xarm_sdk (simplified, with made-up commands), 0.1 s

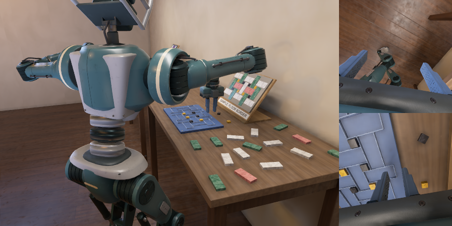R 487 -193 53, 0 0 -100, 70 -71 0, 27. L 293 411 151, 0 0 -100, 86 -50 0, 110. Base. Camera -614 -585 485, 81 47 -36, 49 -87 -3
right.set_servo_cartesian([487.4, -193.1, 53.1, -179.7, 0.0, 44.6])
right.set_gripper_position(206)
left.set_servo_cartesian([293.0, 411.4, 151.4, -179.9, -0.2, 59.8])
left.set_gripper_position(850)
base.move(0.0, 0.0, 0.0)

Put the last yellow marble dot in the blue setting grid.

right.set_servo_cartesian([485.4, -243.3, 50.1, -179.8, 0.2, 44.6])
base.move(-0.1, 0.1, 0.0)
